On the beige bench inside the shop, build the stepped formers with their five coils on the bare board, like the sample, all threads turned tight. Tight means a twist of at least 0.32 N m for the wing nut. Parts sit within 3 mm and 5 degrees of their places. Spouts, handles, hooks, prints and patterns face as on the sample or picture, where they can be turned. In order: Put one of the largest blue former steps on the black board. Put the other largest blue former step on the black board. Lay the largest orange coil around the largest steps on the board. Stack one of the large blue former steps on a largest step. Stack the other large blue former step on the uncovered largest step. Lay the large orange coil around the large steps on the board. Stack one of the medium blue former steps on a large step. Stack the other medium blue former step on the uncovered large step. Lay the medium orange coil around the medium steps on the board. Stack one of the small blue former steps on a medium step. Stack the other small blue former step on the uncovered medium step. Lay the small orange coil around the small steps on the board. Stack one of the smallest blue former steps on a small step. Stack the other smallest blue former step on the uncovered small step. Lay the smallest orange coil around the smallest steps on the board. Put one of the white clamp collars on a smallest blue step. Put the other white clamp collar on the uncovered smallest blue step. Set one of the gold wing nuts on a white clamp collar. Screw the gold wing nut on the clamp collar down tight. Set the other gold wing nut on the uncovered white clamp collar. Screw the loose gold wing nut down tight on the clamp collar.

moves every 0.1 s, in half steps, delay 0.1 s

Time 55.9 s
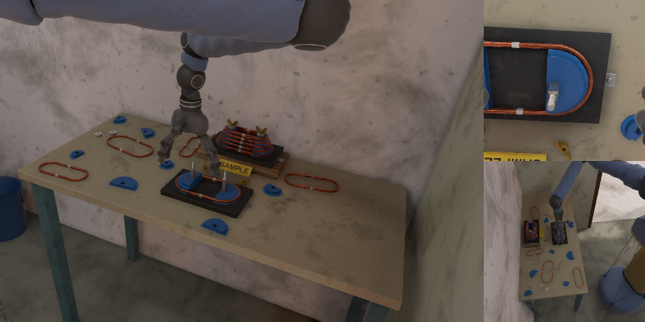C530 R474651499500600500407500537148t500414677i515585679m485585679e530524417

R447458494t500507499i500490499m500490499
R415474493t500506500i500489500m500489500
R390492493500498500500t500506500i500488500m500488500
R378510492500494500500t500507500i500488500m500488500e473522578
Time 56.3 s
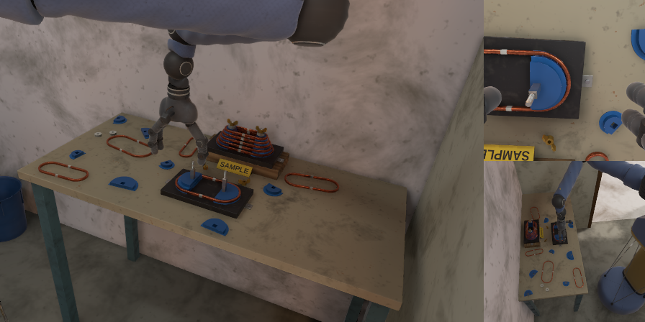C530 R463643498500600500407500537122t500425677i515570678m485570678e529523421

R375524491500490500500t500508500i500488500m500488500e467524588
R383534492500490500500t500508500i500489500m500489500
R398542491500490500500t500508500i500495500m500495500
R423548491499492503500t500509500i500496500m500496500
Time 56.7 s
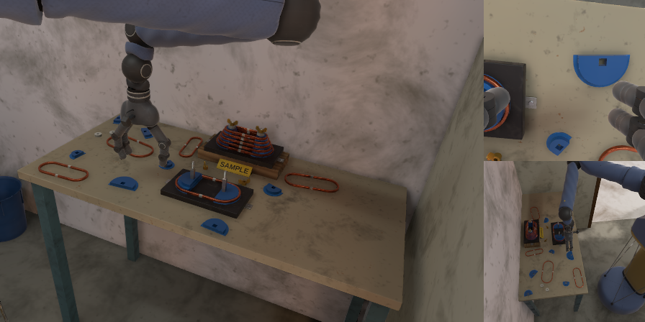C530 R437648497501600500405501532099t500434677i515556678m485556678e521529441

R449548493499494503500t500509500
R473538496t500499500i500497500m500497500
R487526498t500502500i500494500m500494500
R496512497t500503500i500499500m500499500
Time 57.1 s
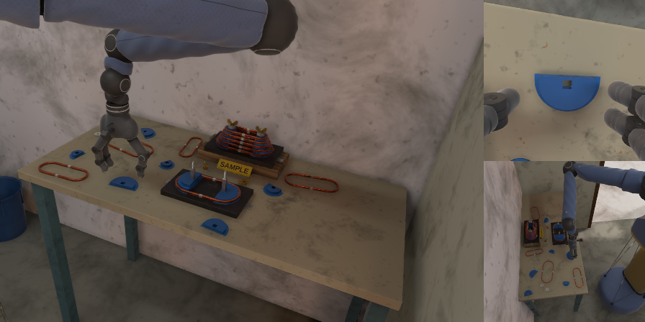C530 R426658495500600499404500528086t500444677i515552678m485553678e515537451

Ri500501500m500501500
Rt500503500
hold
R499500498
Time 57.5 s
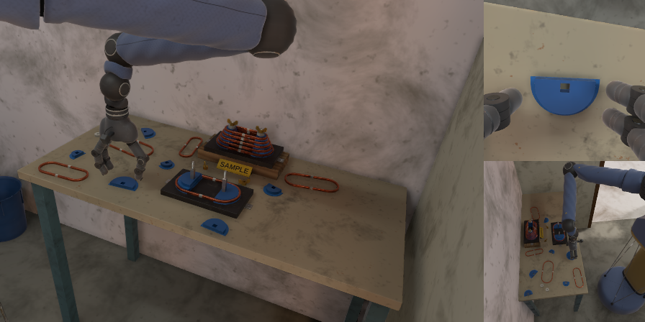C530 R425661495500600500404500527082t500446677i515551678m485551678e515538451

R499510498e501500497
R498522496e501506497
R496530497502498499500e497514499
R496532497
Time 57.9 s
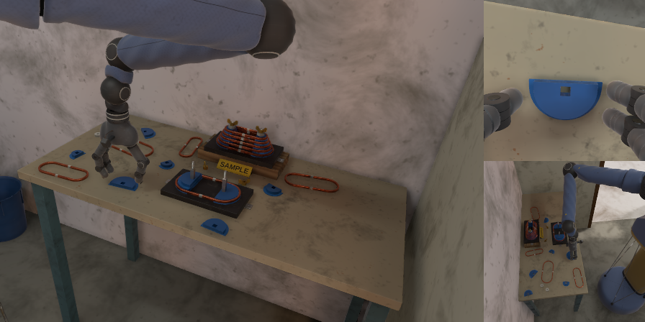C530 R425664495500600500404500527082t500446677i515551678m485551678e515538451

R497526499
R499516498
R499506498
hold
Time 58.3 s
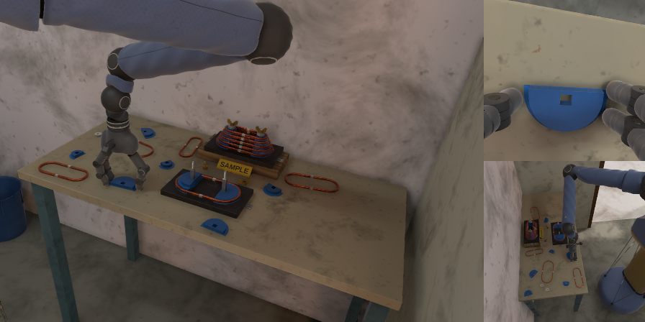C530 R425670495500600500404500527082t500446677i515551678m485551678e514542452

hold
R496498497t500505500i500495500m500495500
hold
Rt500505500i500495500m500495500
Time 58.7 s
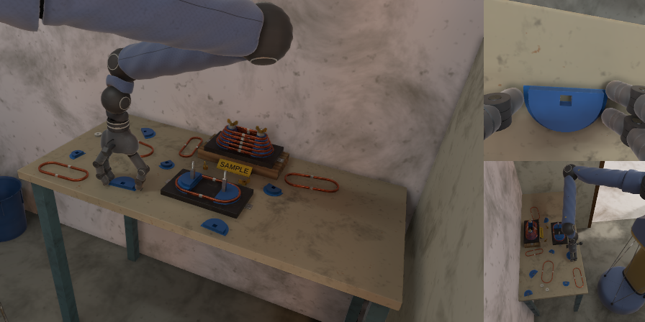C530 R425670495500600500404500527078t500449677i515550678m485549678e514542451

Rt500505500i500495500m500495500
Rt500505500i500495500m500495500
Rt500500499i500499500m500495500
Rt500503500i500497500m500498500
Rt500509498i500493499m500494499
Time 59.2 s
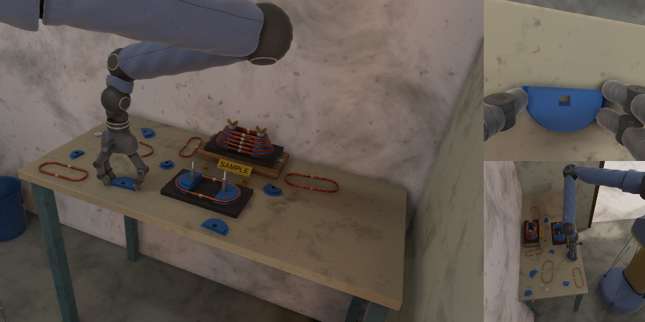C530 R425670495500600500404500527072t500452677i515547678m485544678e514542451

Rt500515498i500489499m500491499
Rt500515498m500490499
R499488498t500515498i500488499m500488498
R499470498
R505444497500510500500
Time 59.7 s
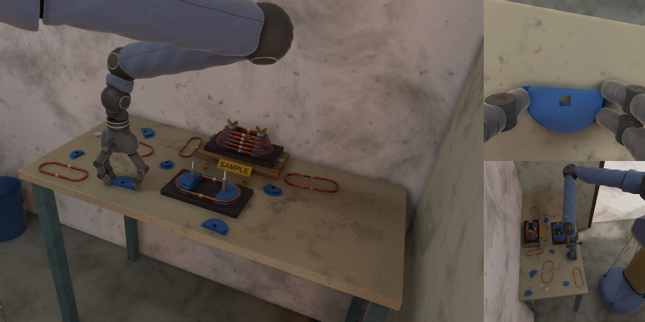C530 R425669495500600500404500527069t500454676i515546678m485545678e514541451

R519416497500526500500
R544404493500546500500e535446450
R570410488498562501500e544444425
R594424484498570501500e548450402
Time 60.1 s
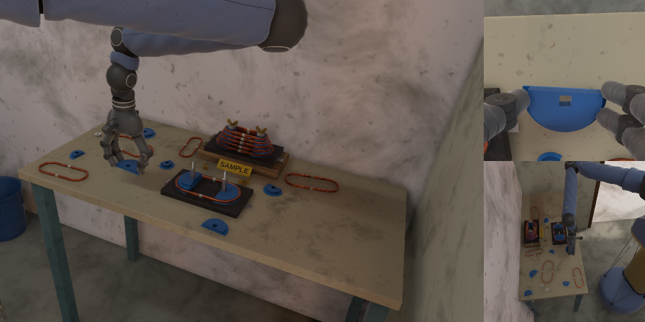C530 R430653494500600501411500545069t500454676i515546678m485545678e519533445

R612444481498574501500e545460388
R622462483500576500500e538470385
R627474483499576498500e533476387
R627482483499574498500e526474396
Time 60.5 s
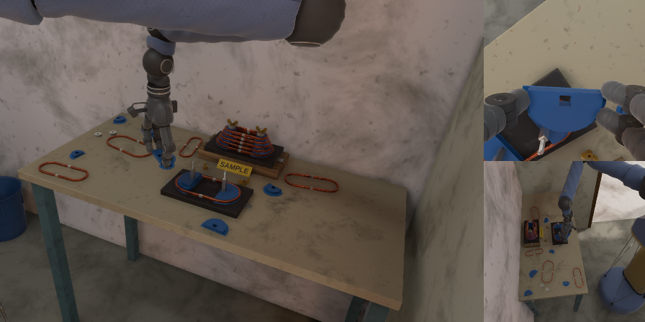C530 R458640491500600500455499589069t500454676i515546678m485545678e529524421

R627486483500574500500
R625490484500572500500
R621492481500570500500
R607496484501560497500
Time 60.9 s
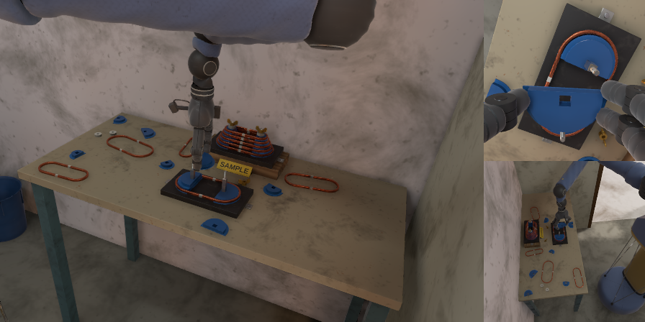C530 R486638488499600500510500600068t500454676i515546678m485545678e533519400

R587502485501542497500
R561508491501522497500
R534512496499508498500
R512508498500502500500
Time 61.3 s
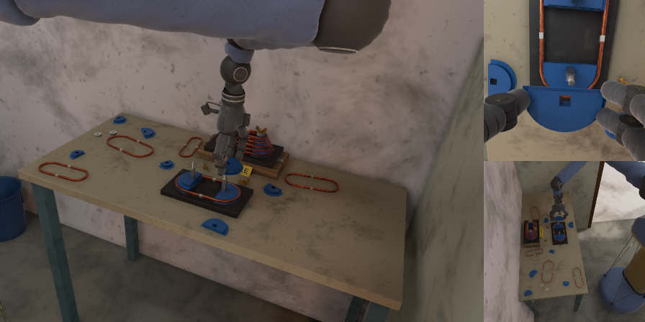C530 R504640485500600500537500593068t500454676i515546678m485545678e534517389

R502502499502500499500
R498498496
hold
hold
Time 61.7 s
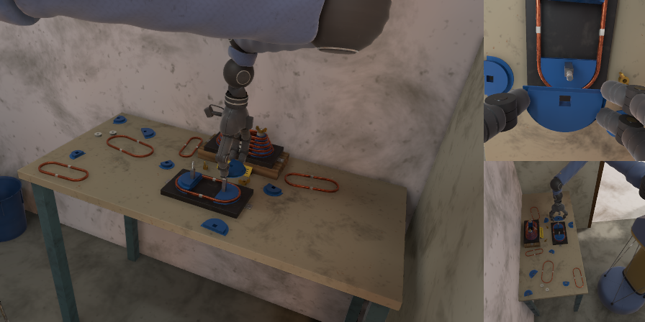C530 R505641485500600500537500593068t500454676i515546678m485545678e534517388

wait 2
R496496500
hold
R496496497
hold
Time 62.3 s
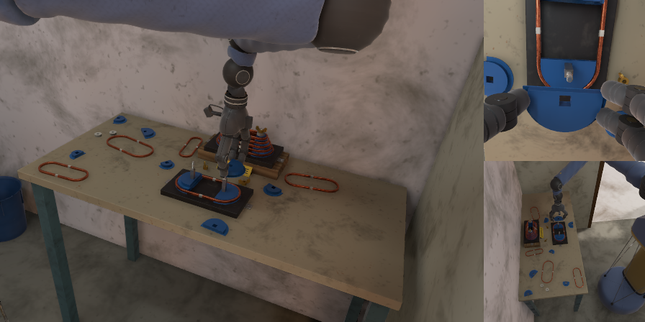C530 R505641485500600500537500593068t500454676i515546678m485545678e534517389

hold
R488504507
R479514516
R481524512
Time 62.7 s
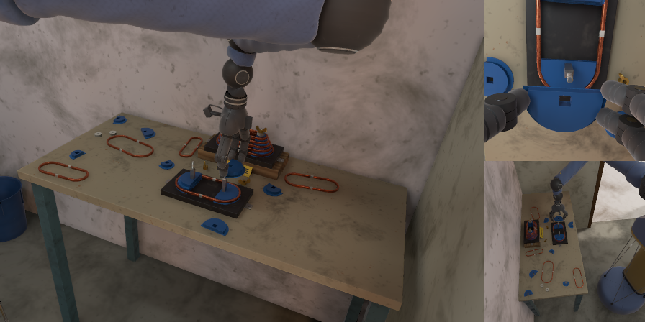C530 R504642486500600500537500593068t500454676i515546678m485545678e534517390

R489530506
R496530500
R498528496
R498528496
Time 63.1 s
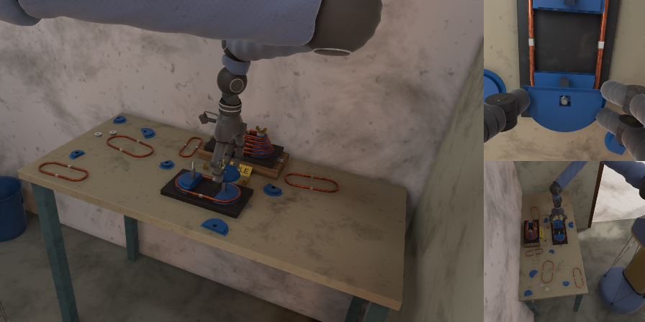C530 R502649488500600500537500593068t500454676i515546678m485545678e534519394

R497530499
R497538499
R497544499
R497534499
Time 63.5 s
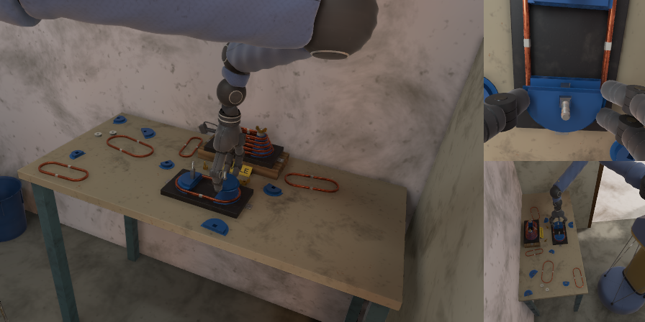C530 R502657488500600500537500593068t500454676i515546678m485545678e534521397

R495520498
R495508498
hold
hold
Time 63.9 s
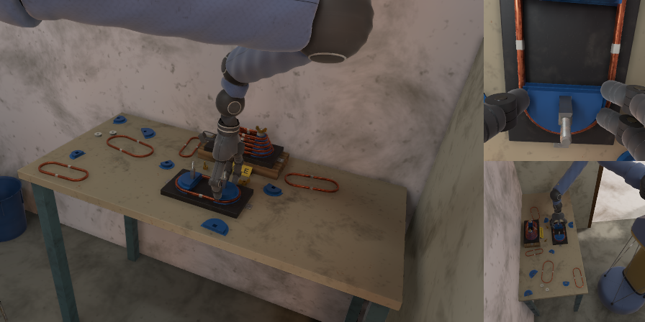C530 R502662488500600500537500593069t500454676i515546678m485545678e533523399

R497496499t500507499i500494499m500494499
Rt500499500i500499500m500499500
R497494499t500498500i500501500m500502500
R496492497t500498500i500503500m500503500
R496486497t500497500i500504500m500504500
